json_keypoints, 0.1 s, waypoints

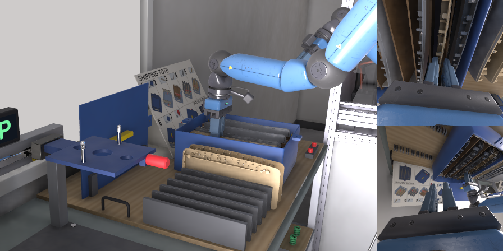R 538 -121 307, 41 52 -75, -79 61 0, 16. L 592 225 127, 0 1 -100, -22 97 1, 13. Base. Camera -178 1218 549, 64 -71 -30, -74 -67 3
{"right": {"points": [489.0, -183.8, 397.0, 551.8, -131.7, 307.2, 523.4, -109.9, 307.0]}, "left": {"points": [591.8, 223.1, 246.6, 588.4, 240.9, 126.9, 595.8, 208.4, 126.5]}, "base": [0.0, 0.0, 0.000]}

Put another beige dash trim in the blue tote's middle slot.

{"right": {"points": [488.7, -183.8, 396.3, 551.5, -131.7, 306.5, 523.1, -110.0, 306.4]}, "left": {"points": [591.8, 223.1, 250.7, 588.3, 240.9, 130.9, 595.8, 208.4, 130.5]}, "base": [-0.2, -0.5, -0.001]}
